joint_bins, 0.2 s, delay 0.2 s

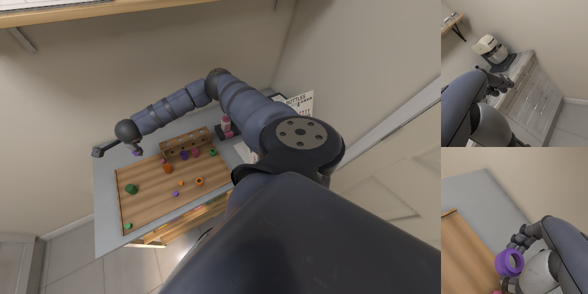R joints 77 35 -96 99 39 -70 84, 593 -131 172, 0 0 -100, 99 -13 0, 34, tips 15 21 124, 24 70 126, 6 70 126, -10 43 56, -22 42 51. L joints 46 110 -46 141 44 -56 78, 430 420 386, 32 11 -94, -88 -32 -34, 96, tips 15 12 123, 21 -106 124, 4 -106 125, -13 -107 122, -28 -104 102. Torso joints 852. Base. Head -54 55. Camera 93 -57 703, 34 -46 -82, -81 -59 0

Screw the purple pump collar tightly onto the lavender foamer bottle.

130 154 128 146 129 129 126 50 128 127 128 128 128 128 128 128 128 128 128 128 128 128 128 128 128 128 127 128 129 128 255 128 128 128 128 128 128 128 128 128 128 128 128 128 128 128 128 128 128 128 128 128
